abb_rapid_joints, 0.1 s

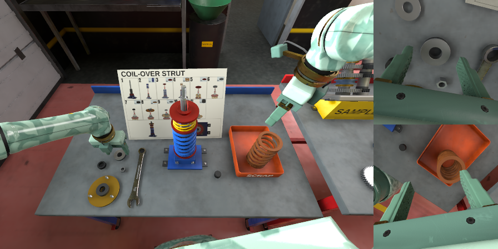R joints 131 71 -122 128 123 -92 41, 394 -303 308, 9 7 -99, 64 -77 0, 70. L joints 78 33 -106 78 97 -72 62, 509 209 38, 0 0 -100, -17 -99 0, 66. Torso joints 313. Base. Head -10 53. Camera 149 -13 640, 59 -11 -80, -17 -98 0
T_ROB_R: MoveAbsJ [130.8,71.5,-122.0,128.3,123.1,-92.3,41.3], vmax, fine, tool0;
T_ROB_R: g_MoveTo 70.0;
T_ROB_L: MoveAbsJ [78.4,32.5,-105.9,78.2,97.1,-72.0,61.5], vmax, fine, tool0;
T_ROB_L: g_MoveTo 66.5;
Set_torso [312.6];
Set_base [0.0,0.0,0.0];
Set_head [-10.1,53.0];

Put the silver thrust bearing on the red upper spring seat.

T_ROB_L: MoveAbsJ [76.3,31.3,-105.6,75.3,95.8,-70.2,59.9], vmax, fine, tool0;
Set_head [-9.9,53.0];
